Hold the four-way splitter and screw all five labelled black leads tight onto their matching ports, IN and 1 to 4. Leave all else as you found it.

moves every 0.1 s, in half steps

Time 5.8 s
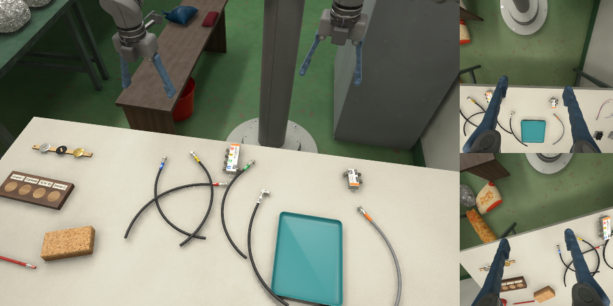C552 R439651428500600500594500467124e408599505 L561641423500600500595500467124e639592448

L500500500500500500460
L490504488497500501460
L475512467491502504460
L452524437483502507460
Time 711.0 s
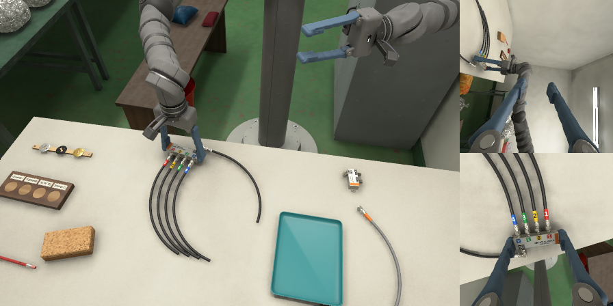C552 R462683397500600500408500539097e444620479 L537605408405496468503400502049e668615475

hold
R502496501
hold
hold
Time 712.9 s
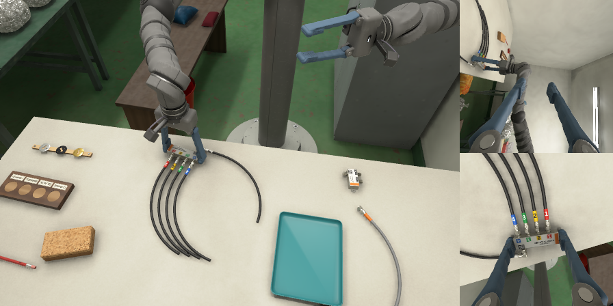C552 R462685397500600499408500539097e444620479 L537605408405496468503400502049e668615475

R500504500
R500500500
hold
hold
hold
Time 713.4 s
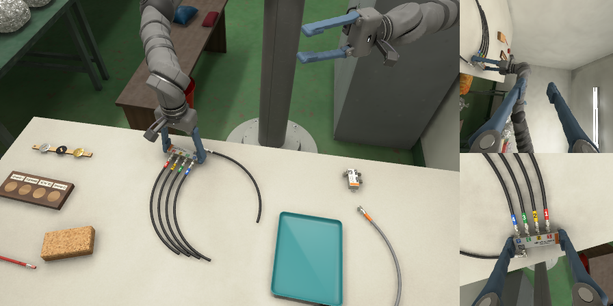C552 R462685397500600499408500539097e444620479 L537605408405496468503400502049e668615475

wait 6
R500500500500500500527
hold
hold
hold
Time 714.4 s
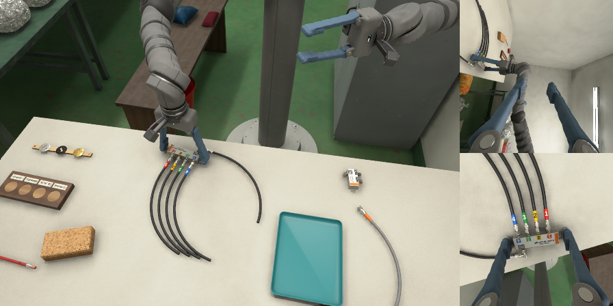C552 R462685397500600499408500539124e445620479 L537605408405496468503400502049e668615475

hold
R500480500
R500454500
R500416500
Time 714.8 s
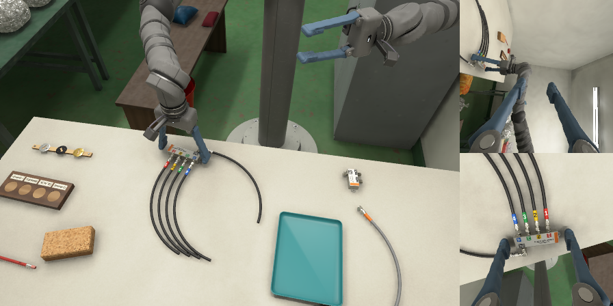C552 R462683397500600499408500539124e444620479 L537605408405496468503400502049e668615475

R500384500
R498362499
R500352500
R500368500
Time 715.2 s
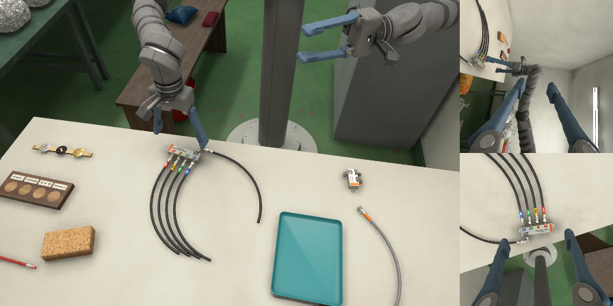C552 R462664397500600499408501539124e441612477 L537605408405496468503400502049e668615475

R500392500
R500430500
R500460500
hold
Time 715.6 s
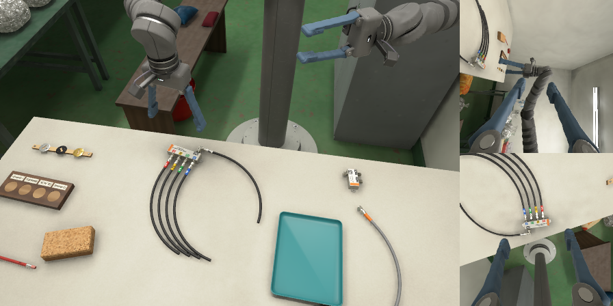C552 R462650397500600499408500539124e439604476 L537605408405496468503400502049e668615475

hold
hold
hold
hold
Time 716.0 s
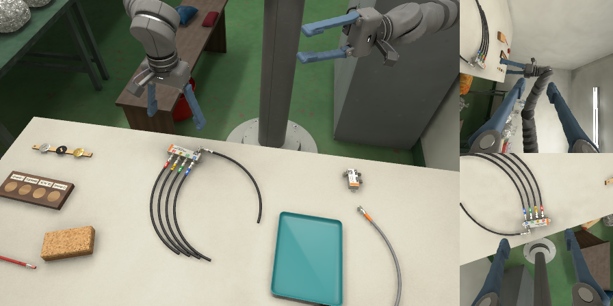C552 R462650397500600499408500539124e439604475 L537605408405496468503400502049e668615475

hold
hold
hold
hold
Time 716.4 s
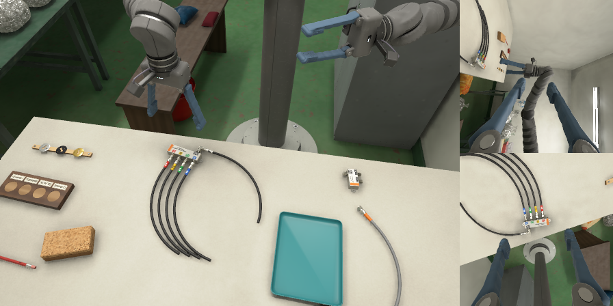C552 R462650397500600499408500539124e439604475 L537605408405496468503400502049e668615475

done
